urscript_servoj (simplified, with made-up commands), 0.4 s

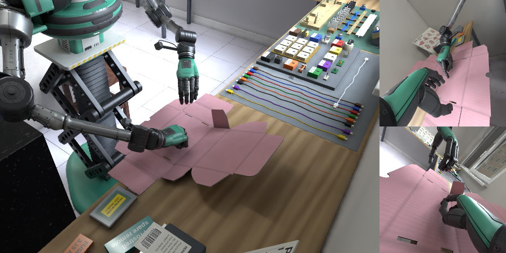R joints 54 42 -80 81 121 -36 -78, 469 -52 759, 5 30 -95, 16 94 30, 0, tips 32 78 94, 28 96 125, 5 41 64, -10 37 59, -22 38 54. L joints -7 38 -16 128 49 -52 -22, 380 98 842, 18 -19 -96, -60 76 -26, 55, tips 15 -11 124, 21 -82 125, 4 -82 125, -13 -83 122, -27 -84 109. Torso joints 278. Base. Camera 943 -649 1535, -43 61 -67, 81 59 2
right: servoj([0.9473, 0.7272, -1.3996, 1.4184, 2.1102, -0.6220, -1.3528])
right: rq_move(255)
right: set_thumb([0.032, 0.078, 0.094])
right: set_index([0.028, 0.096, 0.125])
right: set_middle([0.005, 0.041, 0.064])
right: set_ring([-0.010, 0.037, 0.059])
right: set_little([-0.022, 0.038, 0.054])
left: servoj([-0.1136, 0.6644, -0.2754, 2.2374, 0.8606, -0.8994, -0.3886])
left: rq_move(108)
left: set_thumb([0.015, -0.011, 0.124])
left: set_index([0.021, -0.082, 0.125])
left: set_middle([0.004, -0.082, 0.125])
left: set_ring([-0.013, -0.083, 0.122])
left: set_little([-0.027, -0.084, 0.109])
set_torso([0.278])
set_base([0.000, 0.000, 0.0000])

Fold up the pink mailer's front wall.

right: servoj([0.9149, 0.5728, -1.3152, 1.1218, 2.1703, -0.8719, -1.6638])
right: set_index([0.027, 0.103, 0.123])
left: servoj([-0.1163, 0.6694, -0.2714, 2.2376, 0.8716, -0.9029, -0.3876])
left: rq_move(107)
set_base([0.000, 0.000, -0.0006])
